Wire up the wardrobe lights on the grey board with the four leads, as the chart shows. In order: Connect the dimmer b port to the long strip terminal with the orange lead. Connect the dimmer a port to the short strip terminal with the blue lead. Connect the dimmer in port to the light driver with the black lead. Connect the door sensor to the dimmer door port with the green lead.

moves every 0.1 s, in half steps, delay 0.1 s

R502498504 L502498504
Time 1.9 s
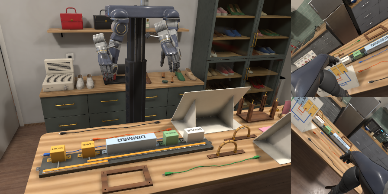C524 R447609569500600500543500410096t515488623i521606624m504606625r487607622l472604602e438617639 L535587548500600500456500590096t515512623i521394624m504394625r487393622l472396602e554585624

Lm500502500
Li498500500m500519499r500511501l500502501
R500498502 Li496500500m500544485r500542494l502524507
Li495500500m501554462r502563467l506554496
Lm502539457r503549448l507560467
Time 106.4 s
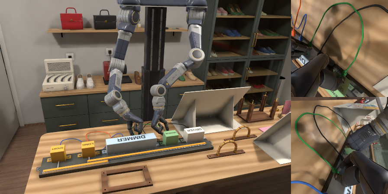C524 R494664485506589456597506525000t516537624i516558626m506545562r490543556l478542551e460593570 L535665497566567466575437519000t517464624i516443625m507455563r490457556l478458551e576575555

hold
R501500496 L504498497
R500498492t502532484i507467483m500500501 L507498494t501471486i507531483
R501498485t503538479i508462477 L512498487t502465481i508537477
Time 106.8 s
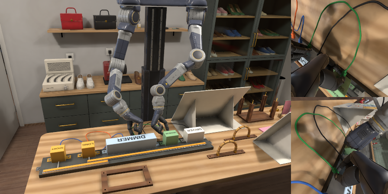C524 R494664485506589456597506525000t516537624i516558626m506545562r490543556l478542551e460593570 L535665497566565462575436519000t517464624i516443625m507455563r490457556l478458551e577575555

R500498480t503538478i509461476 L516498480498500498500t502464481i508538476
R498496472496500501500 L517498476
R499496467t502537479 L522498471e498488490
R500498463494502499500 L527498466497498496500e498488488
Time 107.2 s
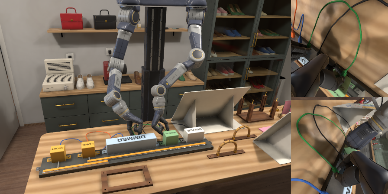C524 R494664484507590456596505526000t517539623i516559626m506545563r490543556l478542551e459592567 L536665496565565462575436519000t517463623i517443625m507455563r490457556l478458551e576575555

R500496461 L529500463t503464480i507538477
Rt503536479i508459475m500500499 L528502468497500497500
hold
hold
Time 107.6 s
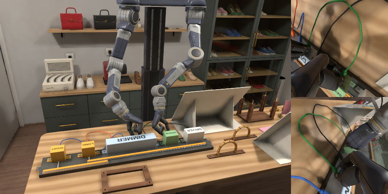C524 R494664483508589456596505527000t517539623i517559626m506545563r490543556l478542551e459592565 L536664495566565462575436519000t518462623i517442625m507455563r490457556l478458551e575574554

R499498484496502501500t501520492i503477491 L514500487498500498500t501481492i503521491
R498498502498500500500t499500500i499500500m500500501 L502498502500500500500t500501500i500501500
R500496502t500499500i501502500 L501498504t500502500i500499500
R500498502t501498499i501503500 L503498504t501502500i501498500
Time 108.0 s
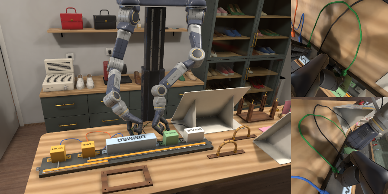C524 R494664483508590456596505528000t517537624i515559626m506545562r490543556l478542551e459592566 L536664495565566462575436518000t517463623i516441625m507455563r490457556l478458551e577574554

Rt500498499i500504500 Lt500503500i500497500
R499496504t499493500i499508500m500500502r500499502l500499501 L503498504t499507500i499494500m500501503r500501502l500501501
R497490505t499492501i499508500m500498504r500500504l501498504 L495492505t498507501i498494500m500500506r500500504l501502505
R491480508t498494501i499503500m500497505r500499503l501499503 L487482507i498494500m500501507r500501504l500501503
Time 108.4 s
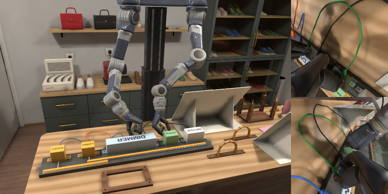C524 R494664483508589456596505527006t517533623i516564626m506545564r490542557l478542551e460593568 L536664495565565462575436519006t518468623i517437626m507456564r490457557l478458552e577574554

R481460516m500499507r500498506l501499505 L471464510t498502501i499499500m500500506r500501503l501502503
R474444524i499498499m500501506l500500503 L462448514m500500505r500503504l501502503
R476432530r500499505e501506533 L466434523m500500502r500502504
R483426534i500499500m500500502r500500502l500500502 L478426531m499500502l500500502
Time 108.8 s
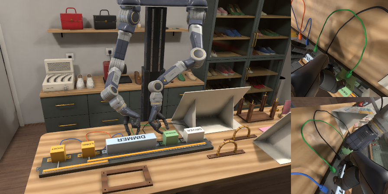C524 R489656486508589455596505527013t515527624i515567626m507543572r490540563l478540557e460594573 L530657497565565462575436518013t515473624i515433626m507456572r490459562l479461556e577573553

R489426537m500500502r500500502 L489426537r500500502
R494428538 L493428536r500500502l500500501e524486489
R494438532l501499501 L496438529l500500501
R495452526 L497452523
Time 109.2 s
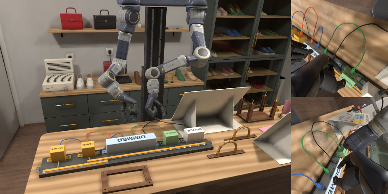C524 R486639494508589455596505527013t515527624i515567626m507543574r490540566l478540559e464596581 L526641504565566461575437518012t515472625i515433626m506457574r490460565l479461558e583571551

R497474515 L497474515
R499492506
hold
hold
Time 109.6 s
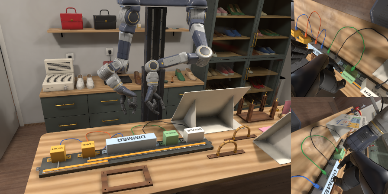C524 R485633497508589455596505527013t515527624i515567626m507543574r490540566l479539559e465596583 L525635507565565462575436519012t515472625i515433626m506457574r490460566l479461559e584570550

hold
hold
R503498504
hold
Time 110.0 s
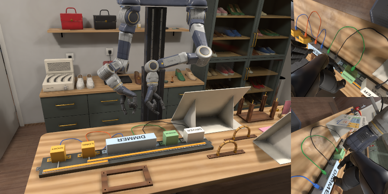C524 R485633497508589456596505527013t515527624i515567626m507543574r490540566l479539559e465596583 L525635507565565462575436519012t515472625i515433626m506457574r490460566l479461559e584570550

R503498504
hold
hold
R502498502
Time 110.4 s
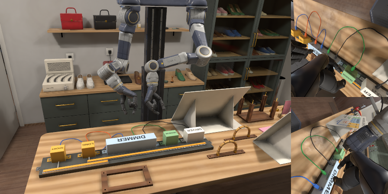C524 R485633497508589456596505527013t515527624i515567626m507543574r490540566l479539559e466596583 L525635507565565462575436519012t515472625i515433626m506457574r490460566l479461559e584570550

done
